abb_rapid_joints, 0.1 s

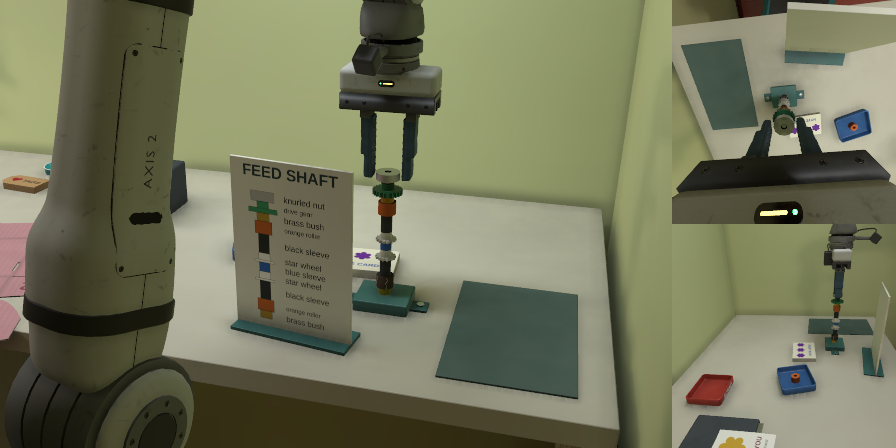R joints -1 8 102 0 70 -17, 514 8 184, 0 0 -100, -31 95 0, 35. Torso joints 357. Camera -267 -440 483, 77 51 -38, 56 -83 0
MoveAbsJ [-1.1,7.9,102.0,-0.1,69.9,-16.7], vmax, fine, tool0;
g_MoveTo 35.0;
Set_torso [357.1];

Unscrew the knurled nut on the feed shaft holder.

MoveAbsJ [-1.1,8.0,102.0,-0.1,70.0,11.3], vmax, fine, tool0;
